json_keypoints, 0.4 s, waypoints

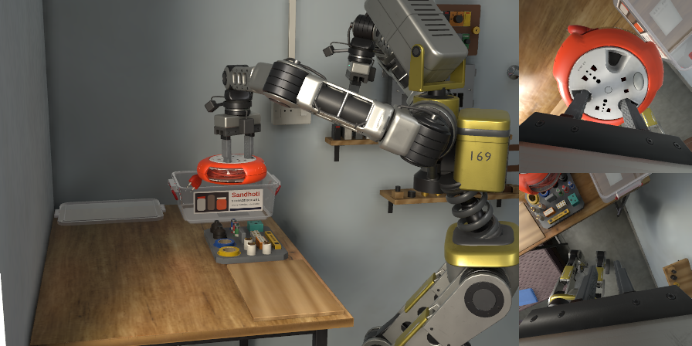R 269 -181 323, 16 5 -99, 26 -96 0, 30. L 506 42 204, -1 0 -100, -55 -84 0, 54. Base. Camera -58 1747 594, 28 -93 -23, -96 -29 1
{"right": {"points": [250.1, -187.1, 441.4, 262.9, -157.3, 323.2, 276.0, -205.4, 323.0]}, "left": {"points": [506.8, 41.3, 324.5, 485.7, 10.6, 204.5, 526.3, 72.9, 204.4]}, "base": [0.0, 0.0, 0.000]}

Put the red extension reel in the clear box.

{"right": {"points": [249.9, -187.3, 441.2, 262.7, -157.3, 323.0, 275.8, -205.4, 322.8]}, "left": {"points": [497.9, -34.4, 340.2, 487.3, -67.9, 220.4, 508.4, -2.0, 220.1]}, "base": [-0.2, 0.0, 0.000]}
